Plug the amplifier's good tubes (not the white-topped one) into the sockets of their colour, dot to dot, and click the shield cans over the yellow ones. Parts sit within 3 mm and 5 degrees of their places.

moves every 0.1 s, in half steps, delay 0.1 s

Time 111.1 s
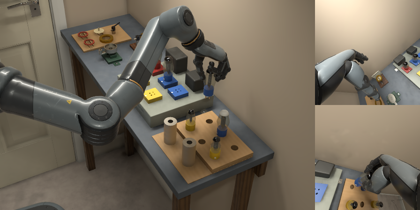C539 R538681505501600500599499516026t516527623i526570624m506569625r486542557e466659427 L469625592500600500407499463096t517513622i529394623m506393625r482393621e371614612

R464496538500464500500
R462498536500464500500e498498492
R462496538502464500500e500496496
R462496538502462498500
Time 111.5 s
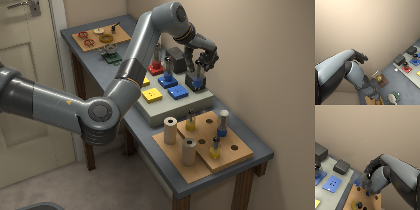C539 R530679513501600499591499542026t517527623i526570625m506569625r486542557e466659426 L469625592499600500407499463096t517513622i529394623m506393625r482393621e371614612

R462494538500462498500
R464498536500464500500
R466502534502468500500
R470510530502472500500
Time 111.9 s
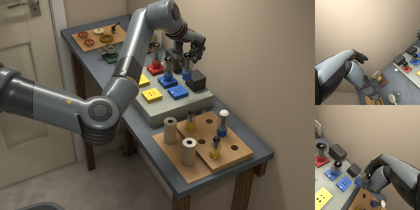C539 R523679521502600500576498565026t517527623i526570625m506569625r486542557e466659427 L469625592500600500407499463096t517513622i529394623m506393625r482393621e371614612

R478524522500478500500
R486536514500486500500
R494536506500492500500
R498530502
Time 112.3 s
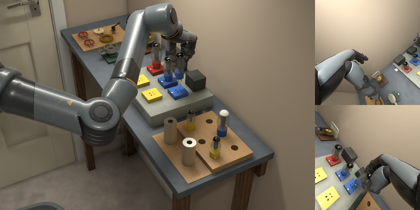C539 R518683527502600501564498577026t517527623i526570625m506569625r486542557e466662428 L469625592500600500407499463096t517513622i529394623m506393625r482393621e371614612

R498522500
R498518500
R500512500
R500508500
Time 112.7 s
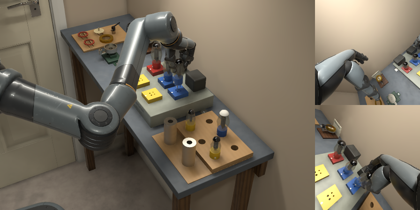C539 R517689527502600501563498578026t517527623i526570625m506569625r486542557e465664428 L469625592500600500407499463096t517513622i529394623m506393625r482393621e371614612

R500504500
hold
hold
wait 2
R500502498500496500500
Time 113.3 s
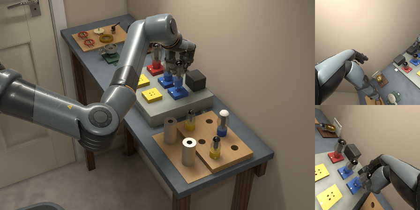C539 R517690527502600501563498578026t517527623i526570625m506569625r486542557e465665428 L469625592500600500407499463096t517513622i529394623m506393625r482393621e371614612

R500506498500494498500
R502508498
R500508498
R500510500
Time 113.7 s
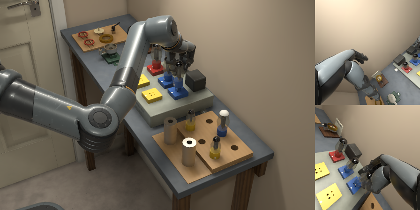C539 R518691527503600501561497579026t517527623i526570625m506569625r486542557e465665427 L469625592500600500407499463096t517513622i529394623m506393625r482393621e371614612

R500510500
R500510500
R498510500
R498508500
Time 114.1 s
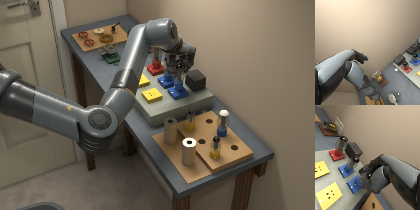C539 R518693526503600501561498579026t517527623i526570625m506569625r486542557e464666427 L469625592500600500407499463096t517513622i529394623m506393625r482393621e371614612

hold
hold
R500514500
R500530500
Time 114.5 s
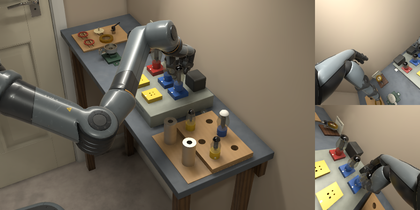C539 R517695526503600501561498579026t517527623i526570625m506569625r486542557e464666427 L469625592500600500407499463096t517513622i529394623m506393625r482393621e371614612

R500538500
R500546498
R500548500t505538483
R502544500
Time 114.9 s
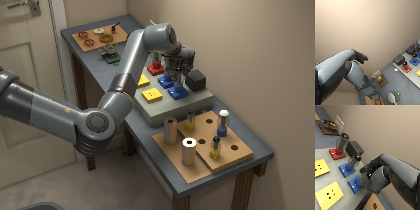C539 R517696526505600502561495579026t517527623i526570624m506569624r486542557e463668427 L468624592500600500407500463096t517513622i529394623m506393625r482393621e371614612

R502534500
R502520500
R500508500
R500498500
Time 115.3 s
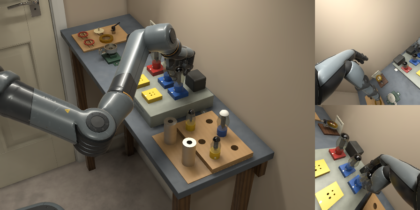C539 R518696526504600501561496579026t516527623i526570624m506569625r486542557e463668427 L468625592500600500407500463096t517513622i529394623m506393625r482393621e371614612

R500494500
R500492500
hold
hold
hold
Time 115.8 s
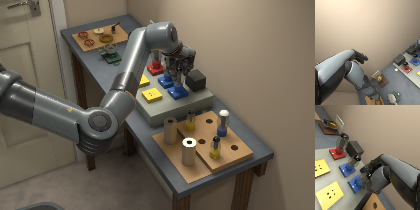C539 R518696527503600501561498579026t517527623i526570624m506569625r486542557e464667427 L469625592499600500407499463096t517513622i529394623m506393625r482393621e371614612

R500496500
R500500500t503529489i499485496m500485494
Rt501511498i500495499m500495499
Rt500499500i500501500m500501500
R500502500t500499500i500501500m500501500
Rt500499500i500502500m500502500e502494498
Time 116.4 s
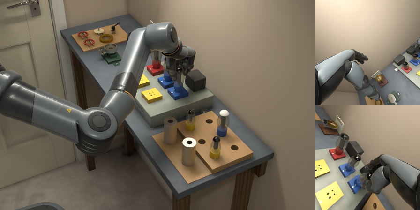C539 R518696527503600501561497579028t517525623i526571625m506569625r486542557e464667427 L469625592500600500407500463096t517513622i529394623m506393625r482393621e371614612

Rt500499500i500502500m500503500
Rt500497500i500503500m500504500
hold
Ri500501500m500500499r500500501
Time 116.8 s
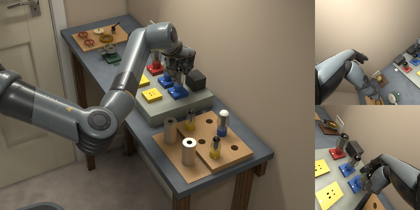C539 R518696526503600501561497579033t517523623i526573625m506573625r486542557e464666427 L469625592500600500407499463096t517513622i529394623m506393625r482393621e371614612

Rt500498500i500498500m500499500r500499505
Rt500499500
Rm500499500r500499505
Rr500499505
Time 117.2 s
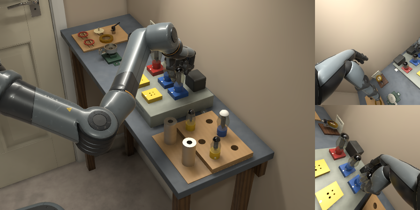C539 R518696526503600501561498579036t516521623i526573625m506573625r487541561e464667427 L469625592500600500407499463096t517513622i529394623m506393625r482393621e371614612

R500496500t500497500i500503500m500503500
R500474500m500503500r500499503
R500448498
R502432486498506500500r500500501
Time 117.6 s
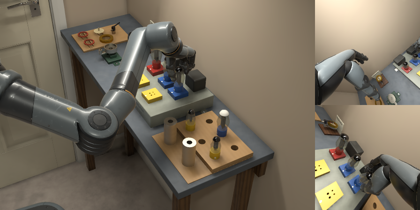C539 R518694526503600501561497579039t516519623i526575625m506575625r487540566e464666427 L469625592499600500407499463096t517513622i529394623m506393625r482393621e371614612

R506436470498514502500t500503500i500497500m500497500
R512470452500524502500t501505500m500498500
R517508438500532502500t501516497i499492498m500493498r500500498
R519530430500536502500t500502500i500498500m500499500r500500501
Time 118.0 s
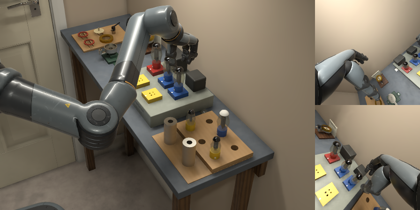C539 R519683521502600500569498573037t517520623i526573625m506574625r487540567e465661424 L469625592500600500407499463096t517513622i529394623m506393625r482393621e371614612

R521532432500538502500t501510498i500494499m500493498r500500499
R519534432500538502500t500494502i500502501m500501501r500500501
R517532434500536502500t500495501
R516530438500532502500e482502464
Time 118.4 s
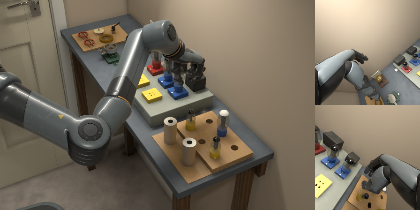C539 R523689506501600500586499551023t517529622i525568624m506568623r487540566e461664415 L469625592500600500407499463096t517513622i529394623m506393625r482393621e371614612

R514528444500530500500
R510524458498522500500
R506522474500514502500
R504518488
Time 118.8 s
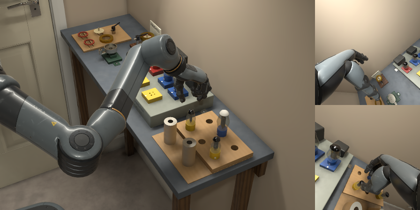C539 R525695494500600500595500532032t517522623i526571625m506571624r487540567e457665409 L469625592500600500407499463096t517513622i529394623m506393625r482393621e371614612

R502512496500502500500
R500506500
hold
hold
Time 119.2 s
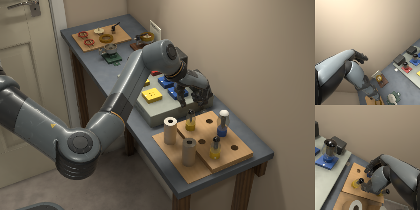C539 R526698492500600500596500529032t517522623i526571625m506571624r487540567e456666408 L469625592500600500407499463096t517513622i529394623m506393625r482393621e371614612

hold
hold
R500516500
R500534500
R500544500
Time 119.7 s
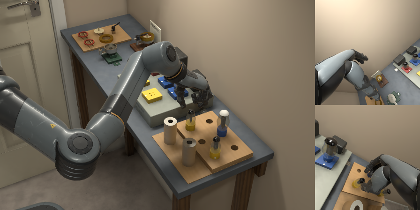C539 R526700493500600500596500529032t517522623i526571625m506571624r487540567e456667408 L469625592500600500407499463096t517513622i529394623m506393625r482393621e371614612

R500542498t500502500i500498500m500498500
R500536498t500505500
R500530500t500502500
R500518502
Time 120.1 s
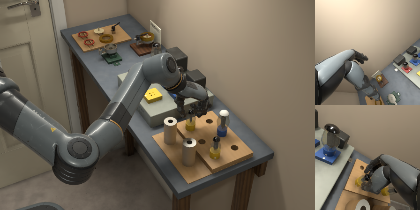C539 R526709492500600500596500529028t517525623i526570625m506570624r487540567e454670408 L469625592500600500407499463096t517513622i529394623m506393625r482393621e371614612

hold
Rt500499500
Rt500502500i500497500m500497500
Rt500504500i500495500m500495500
Ri500495500m500495500
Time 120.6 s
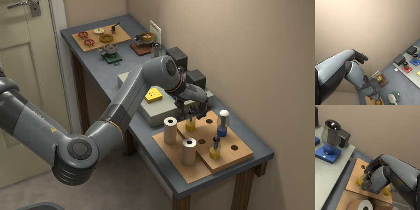C539 R526710493500600500596500529028t517525623i525569625m506569624r487540567e454671408 L469625592500600500407499463096t517513622i529394623m506393625r482393621e371614612

Rt500504500i499495500m500495500
Rt500503499i500498499m500498499
Rt501514497i500494498m500495498r500500498
Rt502523492i499490496m500491495r500500497
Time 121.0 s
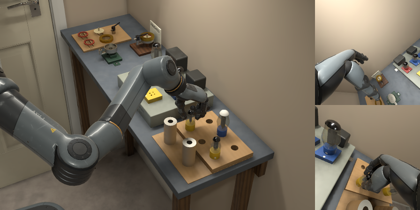C539 R526710493500600500596500529022t517526624i525565625m506565625r487540567e454671408 L469625592500600500407499463096t517513622i529394623m506393625r482393621e371614612

Rt503526491i499488496m500489495
Ri499487496m500487495r500500497
Rr500500497
hold
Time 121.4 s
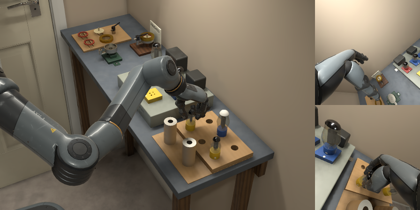C539 R526710493500600500596500529019t516530623i525564624m506565624r487540563e454671408 L469625592500600500407499463096t517513622i529394623m506393625r482393621e371614612

Rr500500497
hold
R498498500
R498482500r500501498
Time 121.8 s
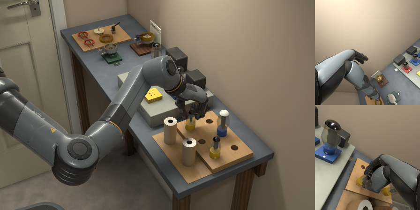C539 R526710493500600500596500529019t516530623i525564624m506565625r487540560e454671408 L469625592500600500407499463096t517513622i529394623m506393625r482393621e371614612

R500464498
R500454500
R500456500r500501498
R500472500
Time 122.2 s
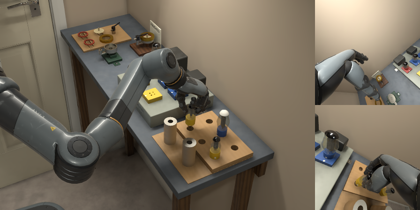C539 R526703492500600500596500529018t516530623i525564624m506565625r487541558e455669408 L469625592500600500407499463096t517513622i529394623m506393625r482393621e371614612

hold
hold
hold
R494474508500498500500
R484452520498496500500
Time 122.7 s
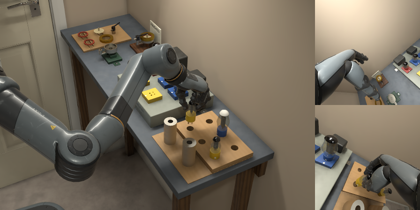C539 R526701492500600500596500529018t516530623i525564624m506565625r487542556e456668408 L469625592499600500407499463096t517513622i529394623m506393625r482393621e371614612

R462452544498488498500e516484516
R441468566500480498500e514492520
R431480577500476498500
R429486581500476498500
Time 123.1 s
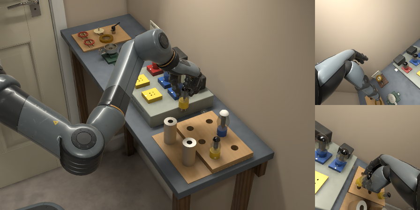C539 R519692501501600500593499537018t516530623i525564624m506565625r487542556e458665411 L469625592499600500407499463096t517513622i529394623m506393625r482393621e371614612

R431488581500476498500
R431488581500476498500
R429486581500476498500
R429488581500476500500
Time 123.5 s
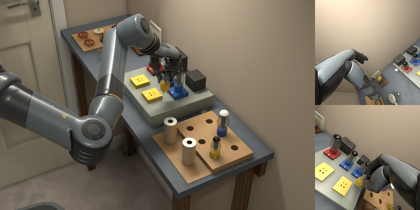C539 R504689519503600500585498553018t516530623i525564624m506565625r487542556e462667421 L469625592499600500407499463096t517513622i529394623m506393625r482393621e371614612

R433488577500478500500
R441490570502480498500e512494550
R452496556502484498500
R464504540500488500500
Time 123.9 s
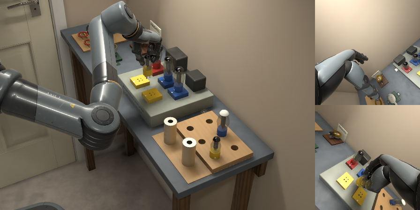C539 R490687536504600500575497566018t516530623i525564624m506565625r487542556e465667433 L469625592499600500407499463096t517513622i529394623m506393625r482393621e371614612

R478514524500492500500
R490520512502496500500t504523492m500486494r500501500
R494522506
R498518502
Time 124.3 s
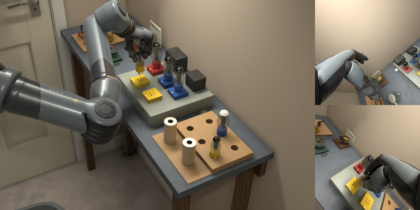C539 R485690543504600501570497571018t516529623i525564624m506565625r486542556e465668437 L469625592500600500407499463096t517513622i529394623m506393625r482393621e371614612

R500512500
R500510498
hold
hold
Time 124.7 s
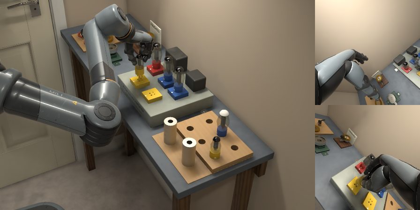C539 R485693543504600501570496571018t517529623i525564624m506565625r486543556e464670437 L469625592500600500407499463096t517513622i529394623m506393625r482393621e371614612

hold
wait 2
R500502500500496500500
R502506500498494500500
R502508498
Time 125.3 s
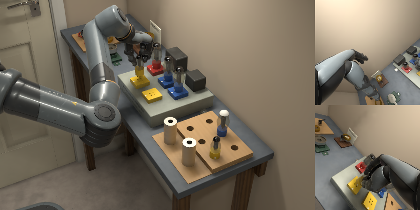C539 R485693543504600501570496572018t517529623i525564624m506565625r486543556e464670437 L469625592500600500407499463096t517513622i529394623m506393625r482393621e371614612

R500508498500498500500
R500510500
R500510500
R498512500
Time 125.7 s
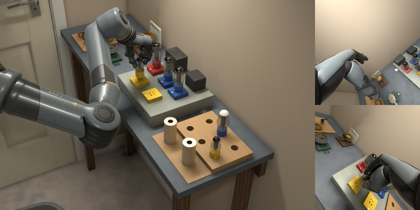C539 R485695543504600501568497573018t517529623i525564624m506565625r486543556e464671436 L469625592500600500407499463096t517513622i529394623m506393625r482393621e371614612

R498512500
hold
hold
hold
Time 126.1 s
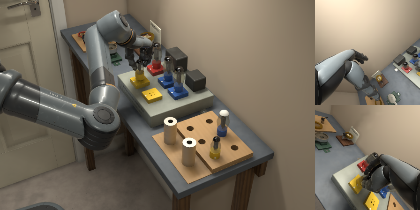C539 R485697543504600501568497573018t517529623i525564624m506565625r486543556e464672436 L469625592500600500407499463096t517513622i529394623m506393625r482393621e371614612

R500514500
R500528500
R500534500
R500540498
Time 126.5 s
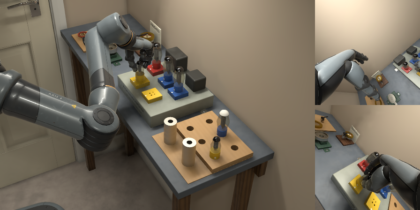C539 R485699543505600501568496573018t517529623i525564624m506565625r486543556e463672436 L469625592500600500407500463096t517513622i529394623m506393625r482393621e371614612

R500540500t503524491m500488495
R500536500
R500526500
R502514500
